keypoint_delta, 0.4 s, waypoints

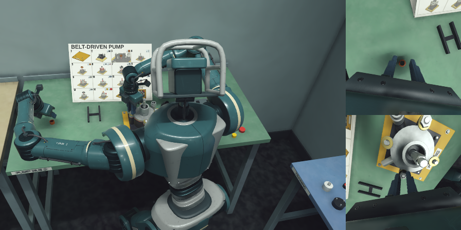R -126 978 1070, 0 100 0, 72 0 -69, 16. L -514 1026 1064, 15 86 48, 96 0 -30, 34. Base. Camera 1082, 5 68 73, 100 -7 0

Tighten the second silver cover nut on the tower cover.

R500500499491499507507500492 L500500500499501500499501500 B499500500
